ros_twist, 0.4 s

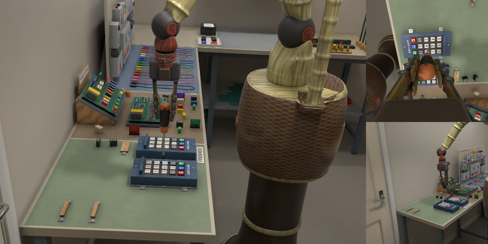R 448 298 251, -2 -3 -100, 100 9 -2, 31. Base. Camera 284 1449 797, 8 -89 -44, -99 -11 5

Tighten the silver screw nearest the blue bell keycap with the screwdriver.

twist: {linear: {x: -0.125, y: -0.014, z: 0.000}, angular: {x: -0.01, y: 0.01, z: 1.90}}
gripper: {position: 0.022}
cmd_vel: {linear: {x: 0.000, y: 0.000}, angular: {z: 0.000}}
